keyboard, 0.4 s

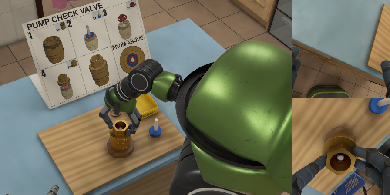R -33 1012 865, 1 100 0, 97 -1 -23, 41, tips 0 -31 145, 12 28 147, -12 27 146. L -239 1027 581, -20 81 56, 59 -35 72, 126, tips 0 75 145, 12 -74 147, -12 -74 147. Camera 1128, 3 71 70, 100 -4 0

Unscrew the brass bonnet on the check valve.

R> a1 q46 x21 thumb 0 20 -10 index 0 -17 -5 middle 0 -17 -6
